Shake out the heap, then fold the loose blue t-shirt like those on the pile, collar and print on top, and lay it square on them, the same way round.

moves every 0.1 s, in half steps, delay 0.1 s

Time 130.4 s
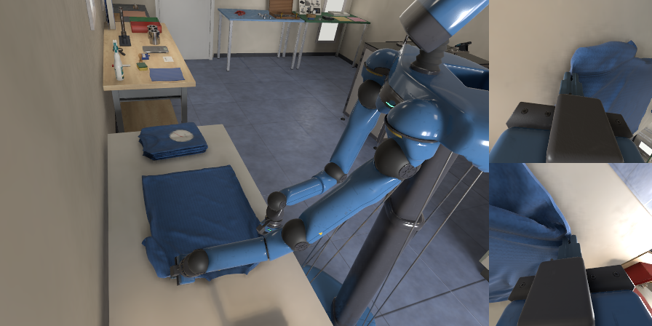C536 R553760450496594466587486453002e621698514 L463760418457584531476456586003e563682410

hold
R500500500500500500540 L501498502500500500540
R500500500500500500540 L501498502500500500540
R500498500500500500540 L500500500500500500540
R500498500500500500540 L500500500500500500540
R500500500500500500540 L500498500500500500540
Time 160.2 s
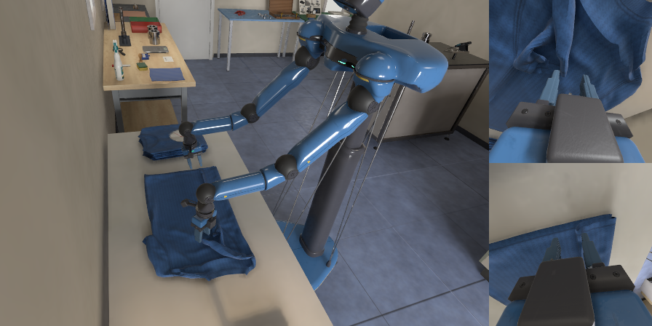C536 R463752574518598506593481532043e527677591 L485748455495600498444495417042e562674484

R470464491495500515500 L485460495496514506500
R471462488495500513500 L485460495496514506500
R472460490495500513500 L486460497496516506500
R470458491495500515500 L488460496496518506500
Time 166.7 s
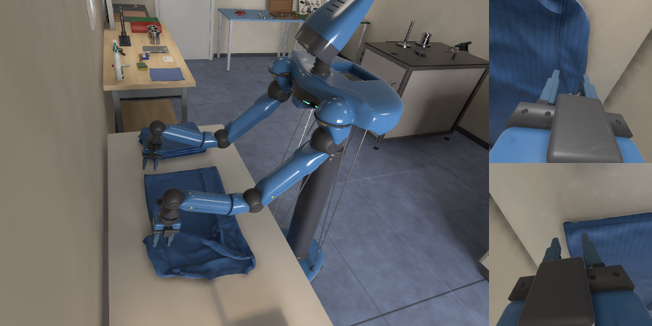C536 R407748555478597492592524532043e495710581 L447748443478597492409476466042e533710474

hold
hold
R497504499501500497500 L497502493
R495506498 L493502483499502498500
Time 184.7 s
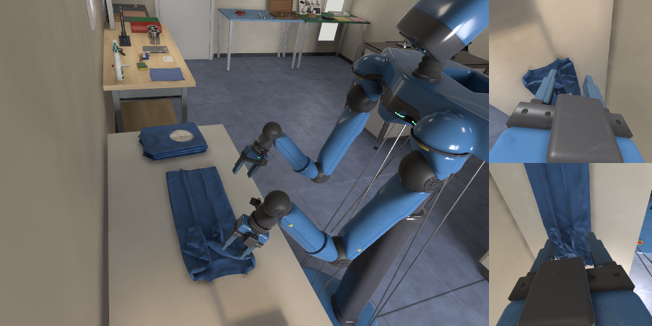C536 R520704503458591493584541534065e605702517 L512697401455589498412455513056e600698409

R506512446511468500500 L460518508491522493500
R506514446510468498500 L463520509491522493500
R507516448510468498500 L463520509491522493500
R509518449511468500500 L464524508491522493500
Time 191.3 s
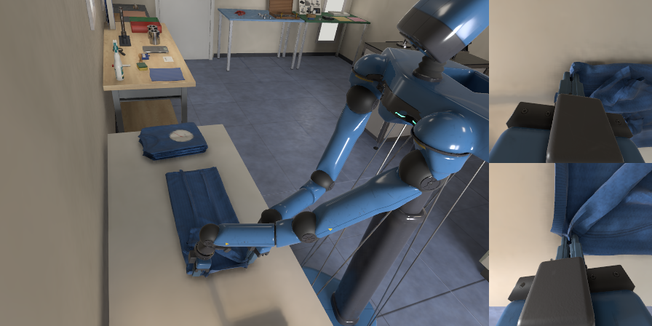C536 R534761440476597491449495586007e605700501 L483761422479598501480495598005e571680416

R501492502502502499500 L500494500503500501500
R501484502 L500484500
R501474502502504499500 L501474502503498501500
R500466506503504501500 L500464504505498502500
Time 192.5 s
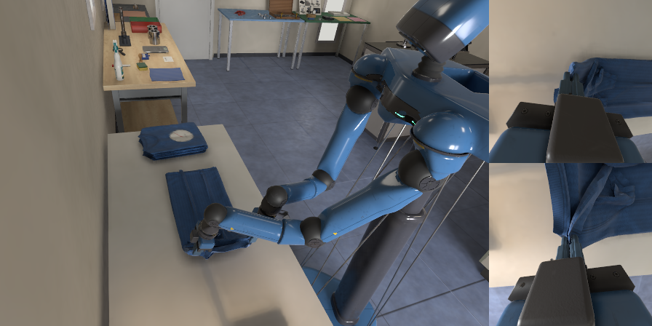C536 R533736448472596493458494591007e607701503 L482736430472596509476484596005e578685417

R497452534495506504500 L497452534504494505500
R498456531495508504500 L496458532502496504500
R499464529495508504500 L497464529501496502500
R498472527495506504500 L496470528501496502500
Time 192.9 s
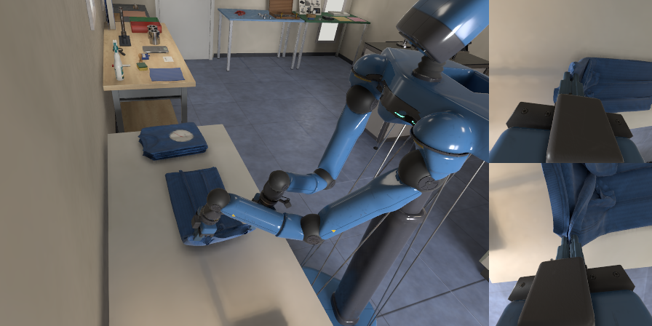C536 R532725455468594491463497593007e608701507 L481726437469595510473481594005e578685420

R498478522494504502500 L498478522501496502500
R498484516494504502500 L498484516
R498488512496504502500 L498488512501498502500
R500494506498502501500 L500494506
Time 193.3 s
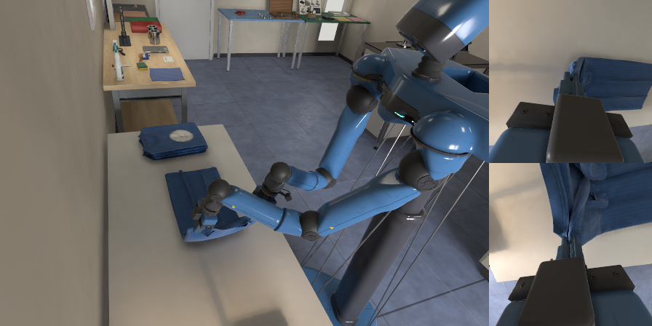C536 R532721460466593488466500594006e610702509 L481721442468594510471480594005e577684422

hold
hold
hold
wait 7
B502496500
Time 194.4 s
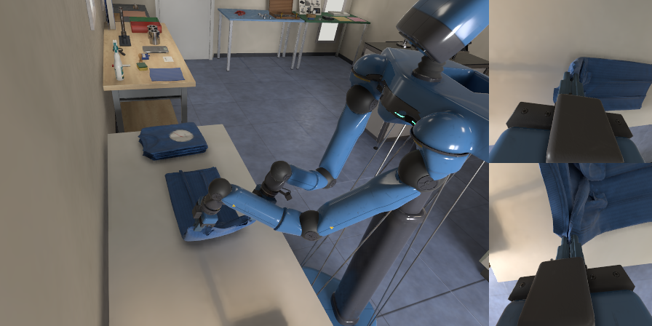C536 R532721460466593488467500594006e610702509 L481721442468594510470480593005e577684422

B505488500
B508479500
L497500508500500500500 B511471500
B514464500
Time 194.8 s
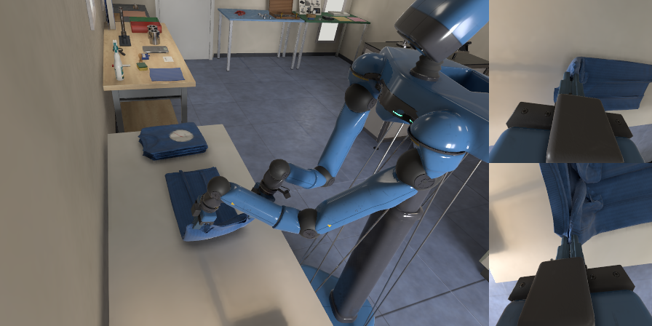C536 R530721464465593488467500594006e608702514 L479721446467594510470479593005e574684427

B517457501
B520451501
B521447501
B523443501
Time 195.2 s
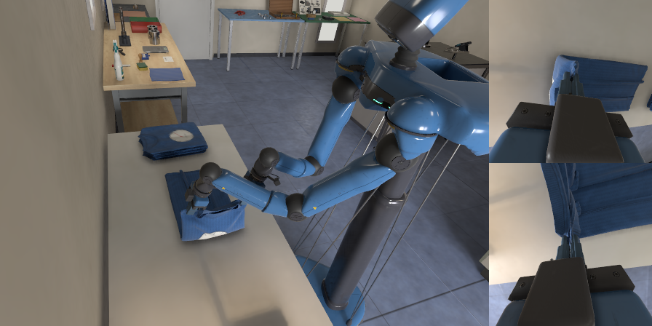C536 R521721483465593488467500594006e599702532 L470721464467594510470480593005e566684445

B524440501
B525438501
B525437500
B525437500
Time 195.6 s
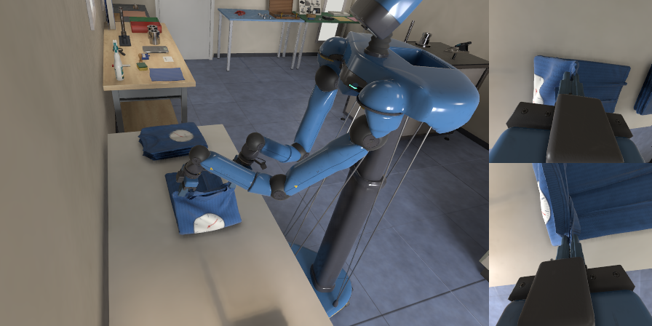C536 R508721508466593487466500594006e586702557 L457721489467594510470480593005e553684470

B524438501
B523441501
B522446501
B520450501
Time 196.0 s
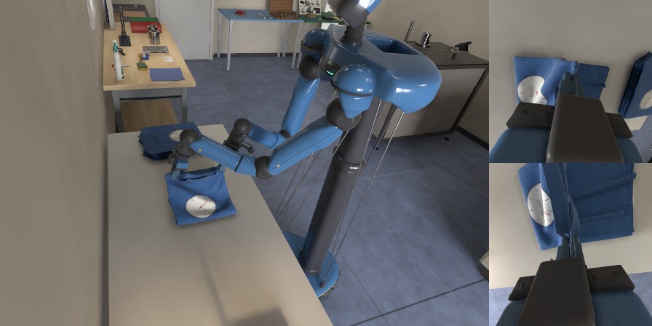C536 R495721535466593487466500594006e573702584 L444721516468594510470480593005e540684497

B517456500
B515463500
L503498497 B512470500
B509477501
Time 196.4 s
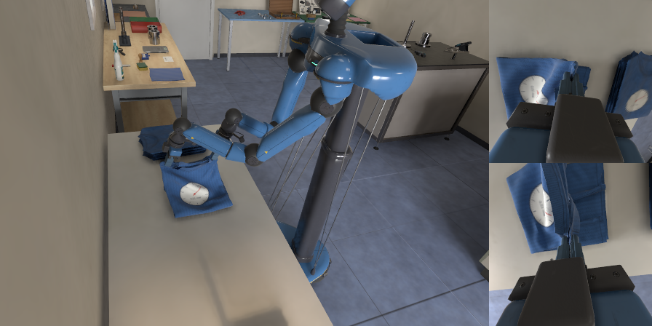C536 R485721554466593487466501594006e563702603 L435721535468594510470480593005e531684516

B506485501
hold
hold
hold
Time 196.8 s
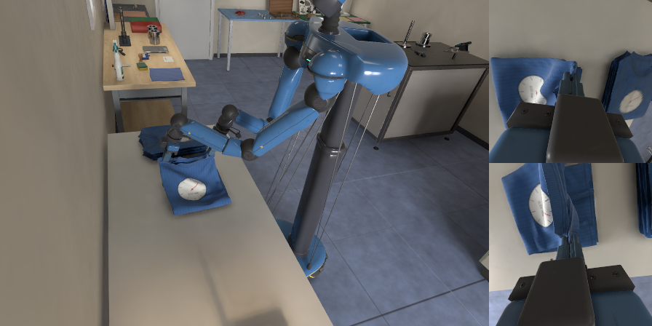C536 R482721560466593487466501594006e560702610 L431721542468594509469480593005e527684522

hold
hold
hold
hold
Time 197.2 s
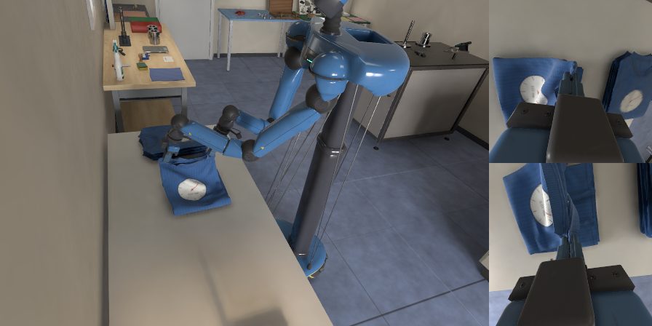C536 R483721559466593487466500594006e560702609 L432721540467594510469479593005e528684522

hold
hold
hold
hold
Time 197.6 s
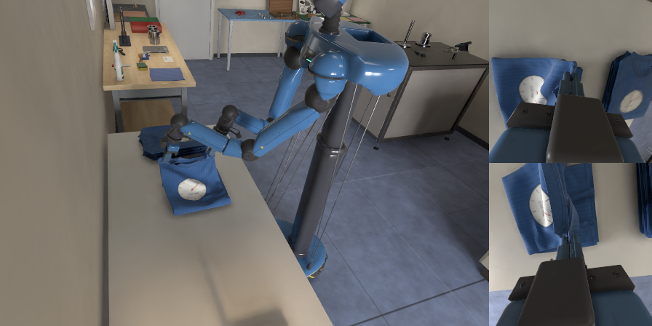C536 R482721560466593487466500594006e560702609 L432721541467594510469480593005e528684522

hold
hold
R501500497 L501500497 B500499500
R503500492 L503500492 B501497500
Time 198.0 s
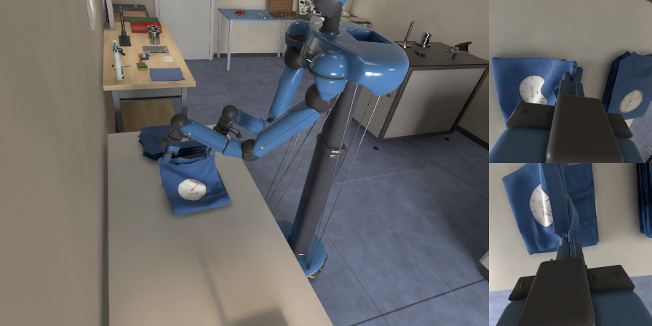C536 R482721560466593487466500594006e560702609 L432721541467594510469480593005e528684522

R504498490 L504498490 B501495500
R504498488 L504498488 B502493500
R505500485 L505500485 B502491500
R506500483 L506500483 B502489500
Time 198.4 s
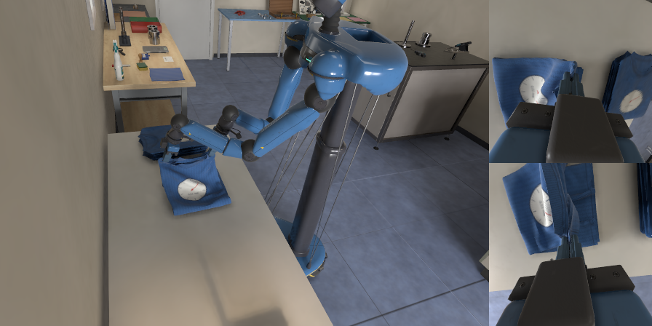C536 R482721559466593487466500594006e559702611 L432721540467594510469479593005e528685523

R509498479 L507500480 B502488500
R509498475 L510498477 B503487500
R508500473 L511498474 B503486500
R510500472 L508500473 B503485500
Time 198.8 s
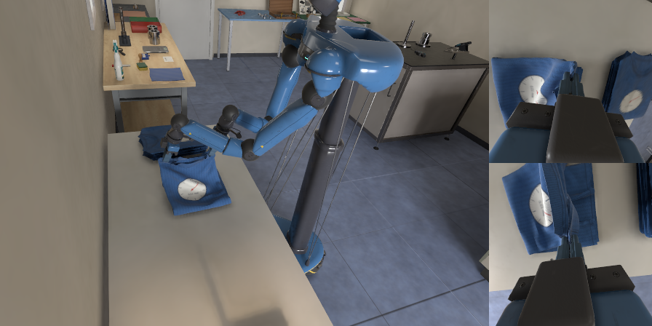C536 R482721560466593487466500594006e557702614 L432721541467594510469480593005e528686526

R510498472 L508500473 B503485500
R510498472 L508500473 B503485500
R510500472 L510498472 B503485500
R510500472 L510498472 B503485500
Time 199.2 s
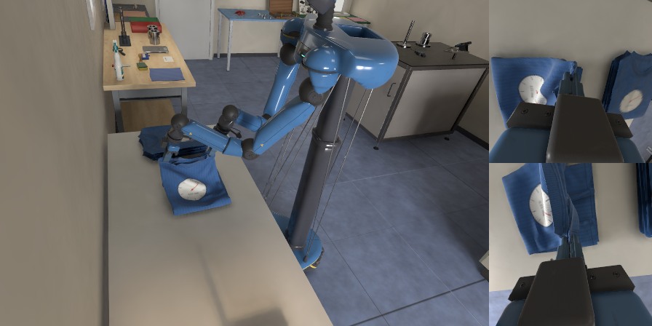C536 R483721560466593487466500594006e554701618 L432721541467594510470480593005e528688530

R509498475 L509500475 B503486500
R507498475 L507500475 B503487500
R508500477 L506500478 B503488500
R507500480 L507500480 B503490500
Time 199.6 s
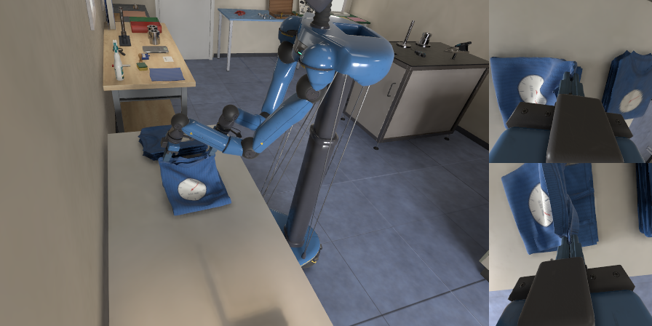C536 R483721560466593487466500594006e551700621 L432721542467594510469480593005e528689534

R506500483 L506498483 B502492500
R505498487 L505498487 B501493500
R504498490 L504500490 B501494500
R504498494
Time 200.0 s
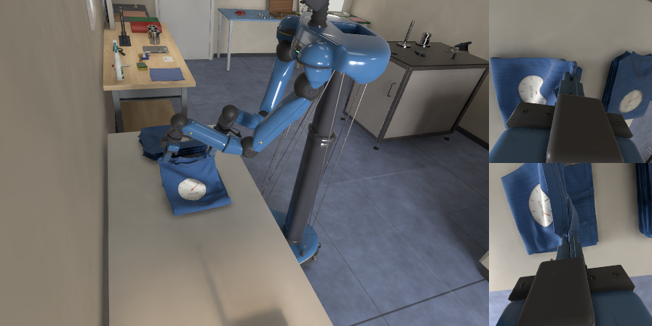C536 R482721560466593487466500594006e550700623 L432721542467594510469480593005e527690536

L501498497500502500500
R499500498500502500500
hold
L500500500
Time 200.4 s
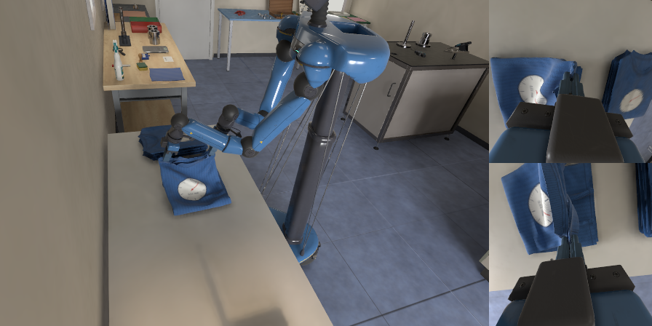C536 R482721560466593487466500594006e549700623 L432721542468594510470480593005e527690536

hold
hold
hold
hold
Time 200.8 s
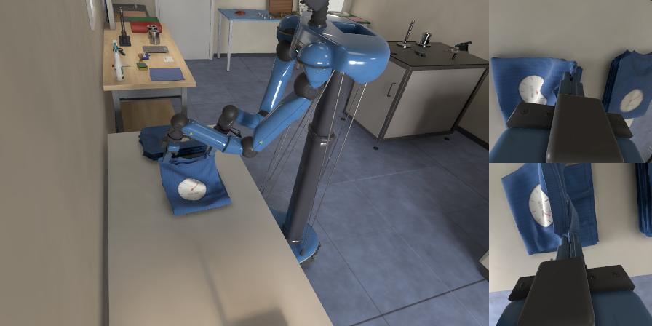C536 R482721560466593488467500594006e549700623 L432721542468594510470480593005e527690536

hold
R502502504497500499500 L502502504497498499500
R503508507494500496500 L503506507495498498500
R503512512491500495500 L503512512493496499500
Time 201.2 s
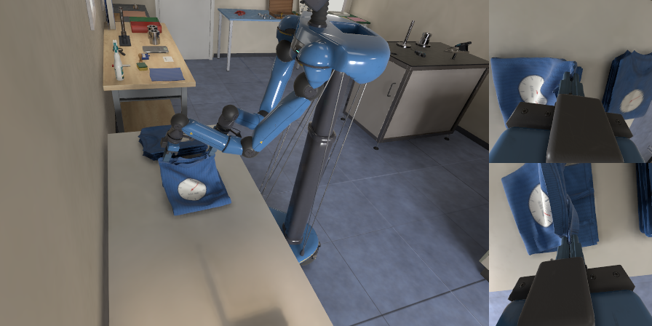C536 R482721560466593487467501594006e549700624 L432721542468594509470481593005e527690537

R503516514491502495500 L502516516491496499500
R505520517490502496500 L503520518488494498500
R506526519490500496500 L504524520487494499500
R505532524489502494500 L505530524486494497500
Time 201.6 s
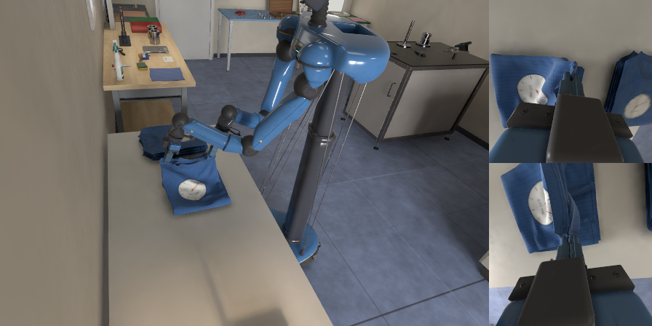C536 R483725563469593481468509594006e552701628 L432725545469595501466488593005e528690540

R506534526486502493500 L506536526484492498500
R506538526485502491500 L506538526482492499500
R506540526485502489500 L506540526482492499500
R506542526485502489500 L504542526481492497500
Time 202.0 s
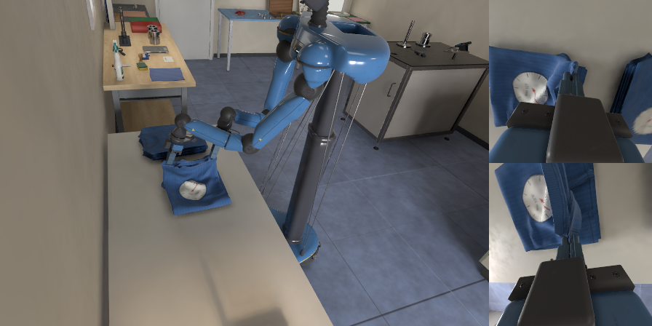C536 R484733568474592472469520593006e557703635 L434733550471595488461500592005e529690545

R504542524485502489500 L504542524481492497500
R502542521484502487500 L505540522482492499500
R501540519487504488500 L503538518484494498500
R502536514488502487500 L500534515483494496500
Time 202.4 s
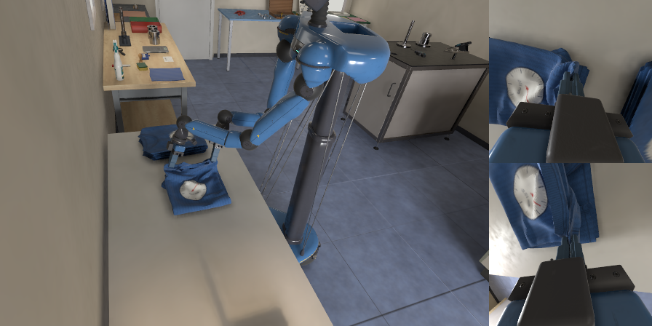C536 R485742574482590461473534590006e561704640 L435742556474593473456513589005e527688550

R501532513489502489500 L501532513485494495500
R500528511490502491500 L499528509488494496500
R501524508490502491500 L499524507488494498500
R500518504493502492500 L500518504490496497500
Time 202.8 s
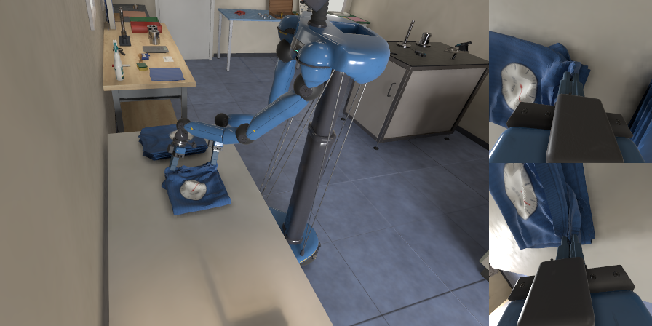C536 R485749577489588453478544587006e562704642 L434750559478590462452525584005e522684556

R500514504495500493500 L502514504492498497500
R499510503496500495500 L501508502493498499500
R500506500496500495500 L501506502494498500500
R500502500497500497500
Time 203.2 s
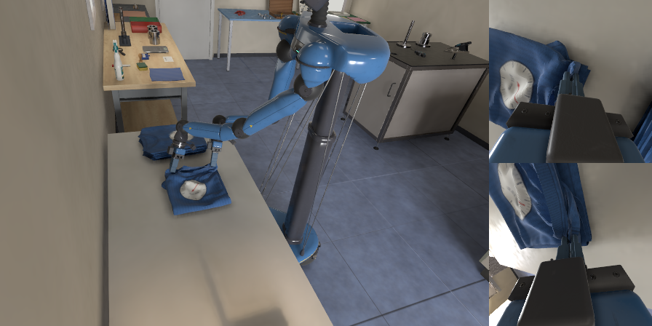C536 R485753578493586449481549585006e561704642 L434753559481587455451531581005e518679559

hold
L502500499499500498500
R502500499
hold
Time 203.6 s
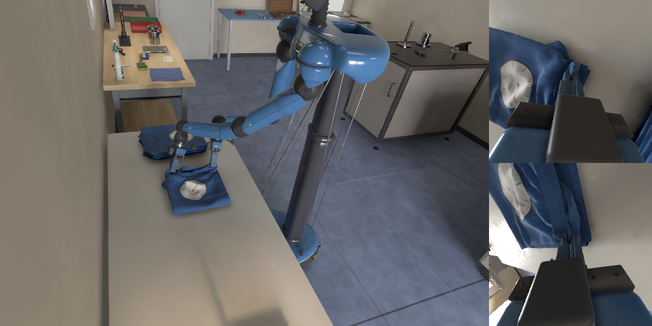C536 R485753578494585448482550584006e561704642 L434753560481586454451532581005e517678560

hold
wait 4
R502496499503500501500 L499496498503500501500
R502492499504500505500 L501492497505500502500
R504486498507500506500 L505488496507502501500
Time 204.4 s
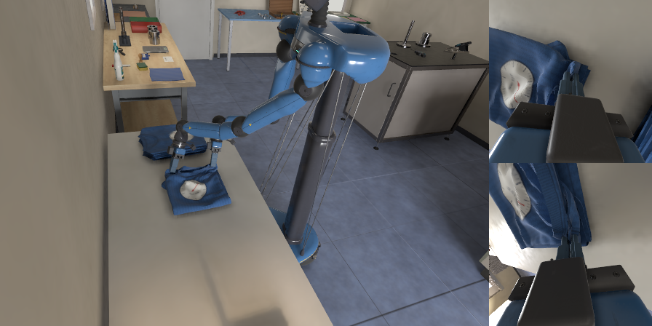C536 R485753578494586449482550585006e561704642 L434753560481587454451532581005e517679559

R507482495507500506500 L504482494507502501500
R508476493507498506500 L506474493510502503500
R507470491507498508500 L508468493510504503500
R510460487510498509500 L510462487512506502500
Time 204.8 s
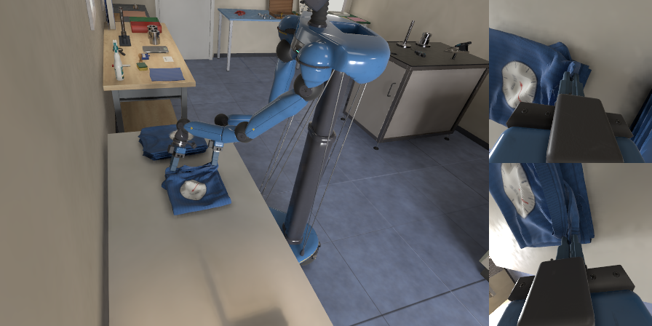C536 R486749577490588453479544587006e563704642 L435749558479589460451525584005e522684556

R514454486510498509500 L510454483514506503500
R514448481509498511500 L514448481517506504500
R517442478509498511500 L517444478517506504500
R518438475510498509500 L518438475516506502500
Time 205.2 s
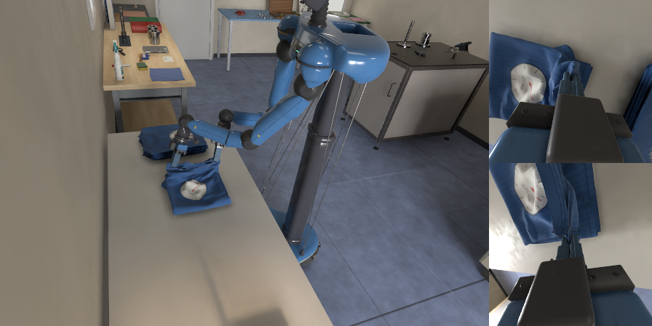C536 R489739573483590459475536590006e563704642 L438739555475592472455515588005e529690550

R519434473508496510500 L519434473518508501500
R520436470506496510500 L518436471519508503500
R519440468506496509500 L520442470517506504500
R518444469502496506500 L518444469514506503500
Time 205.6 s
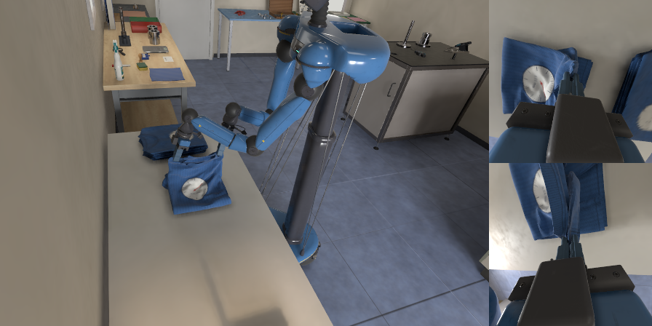C536 R493725567477591465470528591006e560703638 L442725549471595486460501592005e534693544

R518448469500496504500 L518448469514508503500
R517454472496494502500 L515456472512506504500
R514462475494494500500 L514464475512506504500
R511470478493494499500 L511470478510506503500
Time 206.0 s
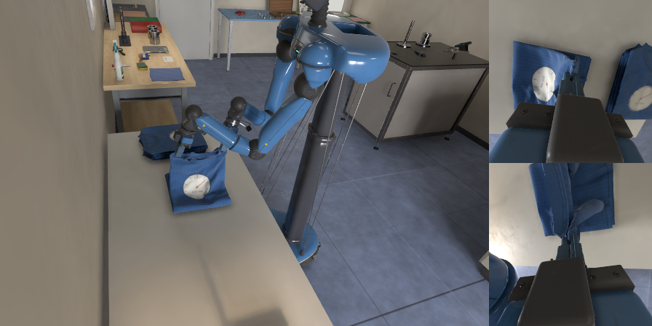C536 R497714561475590464466527590006e557703633 L446714542468595498465491593005e536694539

R510476481492496497500 L508476482508504503500
R507482486493496499500 L505482487506502504500
R505488491494496500500 L505488491505502502500
R502494495 L502494495
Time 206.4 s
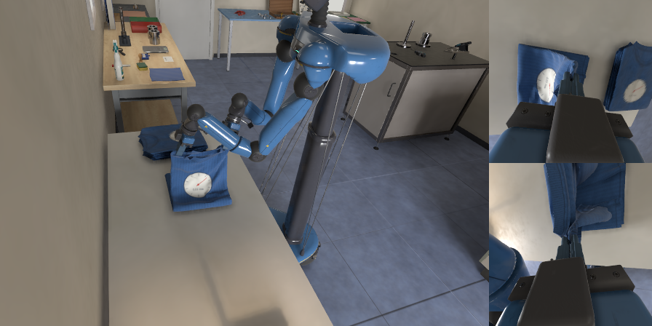C536 R499708556477588458463532587006e555702631 L448708538465594505469484594005e536695536

hold
L500500500
hold
hold
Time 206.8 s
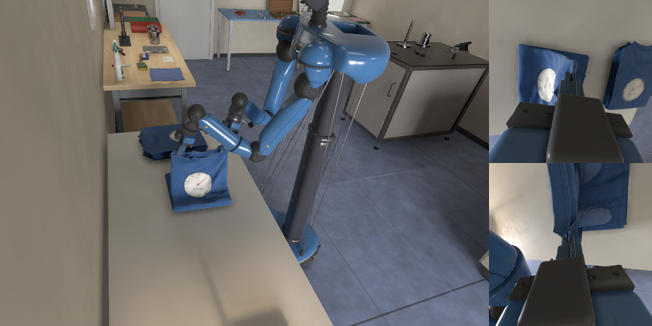C536 R499708556477587457462533587006e555702631 L448707538466594506469483594005e536695536

hold
L501498502503502501500
hold
L500500500500500500500
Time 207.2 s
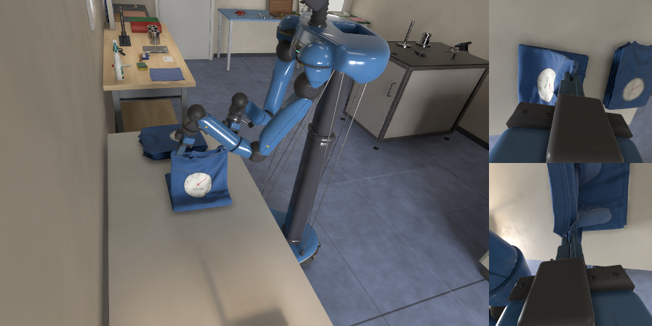C536 R499708556477587457462533587006e555702631 L448707538465594507470482594005e536695536

hold
hold
hold
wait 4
R502500495495500498500 L502500495496500500500
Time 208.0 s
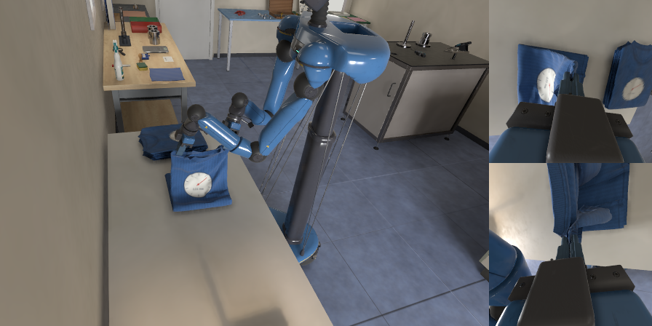C536 R499708556477587457462533587006e555702631 L448708538465594507470482594005e536695536

R504500490491500495500 L504500490492498497500
R507500486490498496500 L507500484490498496500
R506502483488498496500 L507500480488498496500
R506504478487500495500 L509504479485498495500
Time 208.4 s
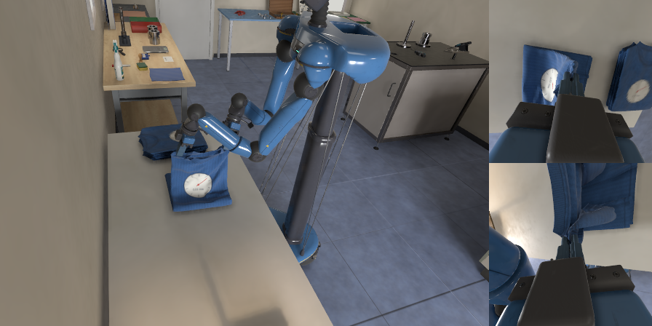C536 R500708554480585452463539584006e556702632 L449708536467594501468488594005e536695536

R508506477487500495500 L508508477485498495500
R507510480490500496500 L508512477485498495500
R506514483490500496500 L506514483484498493500
R504518490491500495500 L503518492484498493500
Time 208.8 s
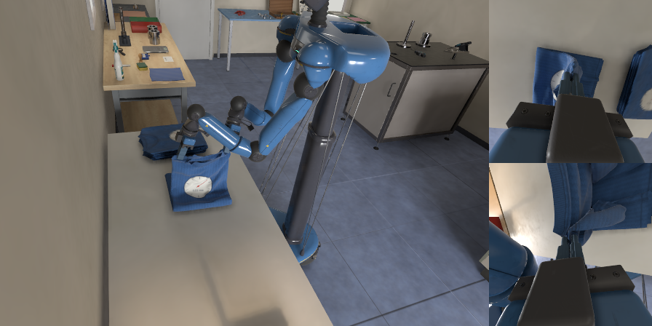C536 R501709549483581444464548580006e557703633 L450709531470595490467499594005e536695537

R500522500496500495500 L500520500485496495500
R495528509498500494500 L496528506488496496500
R491536515498502496500 L491536515488496496500
R487542521501502497500 L487542521488496498500
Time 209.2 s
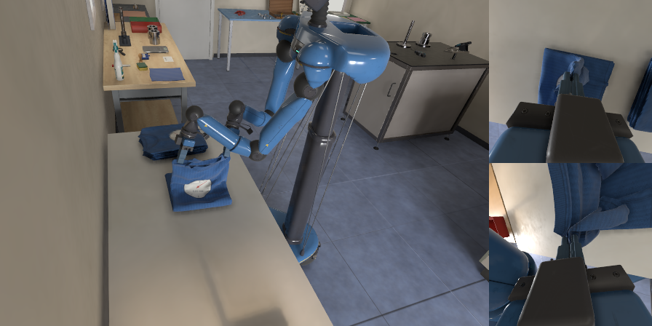C536 R501715548486580441467552578006e558703635 L450714530475595479465511593005e536695539

R486546525503502497500 L485544526491496499500
R483546528505502496500 L485548528491496499500
R482548531505502496500 L484548530491496499500
R480550536504504494500 L480550536492494501500
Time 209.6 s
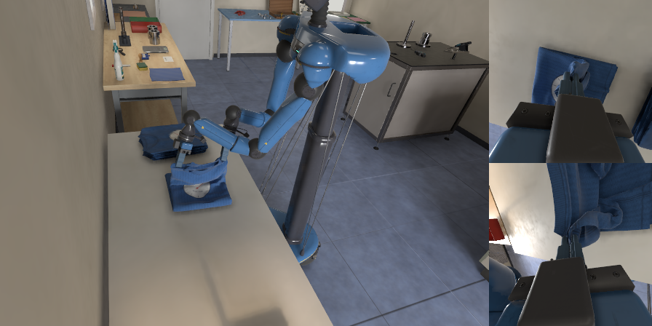C536 R498725553487581443469552580006e561703638 L447725535477593471462519590005e536694542

R479552543504504494500 L477552544492494501500
R476554547505504496500 L477554548492496501500
R477554548505504496500 L476552547493496503500
R479548543504502494500 L477546544494496502500
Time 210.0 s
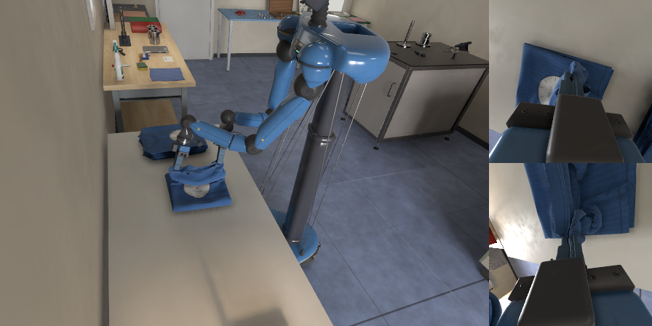C536 R493736563489583446474550582006e562704641 L442737544478591464458525587005e532692547

R481544538502502495500 L480542541494496502500
R481540534502504495500 L482538535494494500500
R483536533 L484536530496496500500
R485528528501502497500 L485530528496496502500
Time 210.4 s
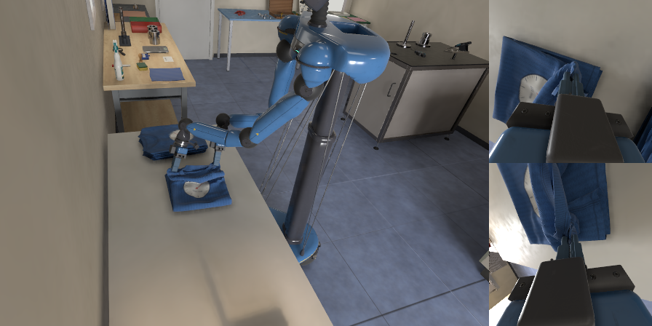C536 R489747572492585448478550584006e563704642 L438747554479588458454529584005e526687553

R488524524500502496500 L490524523
R490518519501502497500 L492518518498498501500
R495514513501502497500 L493514514497498499500
R497512510501502497500 L496508510498498501500
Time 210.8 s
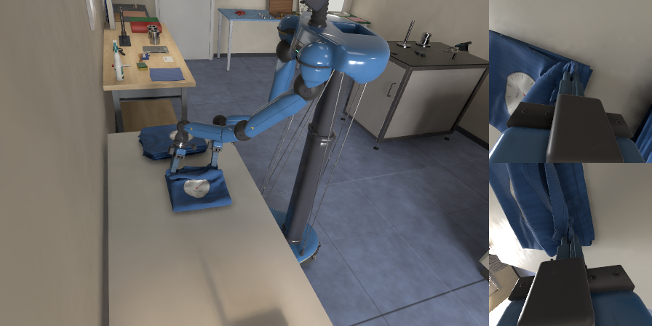C536 R486752577493585448480550584006e562704642 L435753559480587456452530582005e520681558

R496506506501502497500 L498506505498496501500
R499502503 L499502503
hold
hold
